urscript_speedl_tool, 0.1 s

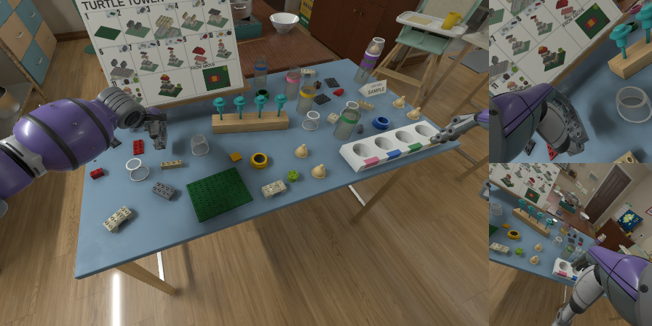R 370 292 228, 0 100 0, -8 0 100, 96, tips 15 -12 123, 21 106 124, 4 106 125, -13 107 122. L -267 492 487, -1 100 0, 11 0 -99, 58, tips 15 -10 124, 24 -83 125, 6 -84 125, -10 -42 57. Base. Head 0 52. Camera 1314, 0 79 61, 100 0 0

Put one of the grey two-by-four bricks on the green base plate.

speedl(in_tool([0.000, 0.000, 0.000, 0.00, 0.00, 0.00]), a=5) # right
rq_move(0) # right
set_thumb([0.000, 0.000, 0.000]) # right
set_index([0.000, 0.000, 0.000]) # right
set_middle([0.000, 0.000, 0.000]) # right
set_ring([0.000, 0.000, 0.000]) # right
speedl(in_tool([0.088, 0.149, -0.069, 0.00, 0.02, -0.27]), a=5) # left
rq_move(139) # left
set_thumb([0.000, 0.000, 0.000]) # left
set_index([0.000, 0.000, 0.000]) # left
set_middle([0.000, 0.000, 0.000]) # left
set_ring([0.000, 0.000, 0.000]) # left
set_base([0.000, 0.000, 0.00])
set_head([0.00, 0.00])
